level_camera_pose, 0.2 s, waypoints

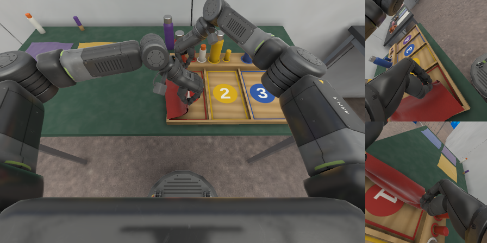R 6 426 505, 0 100 0, -100 0 0, 0, tips 17 38 124, 24 47 125, 6 43 123, -10 43 56, -22 42 51. L 30 429 310, 0 100 0, -100 0 0, 0, tips 15 -29 123, 22 -41 122, 5 -39 121, -10 -43 56, -22 -42 51. Base. Head 0 57. Camera 1312, 0 89 46, 100 0 0
R502607376500600500400500500000t500500500i500500500m500500500r500500500l500500500 L508607328500600500400500500000t500500500i500500500m500500500r500500500l500500500 B500500500 E500500

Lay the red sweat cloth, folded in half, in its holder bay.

R504609376500600500400500501001t502528486i493486493m498491493l501499501 L510609328501600500400501501000t502478492i496509495m499506496r500501500 B500499500
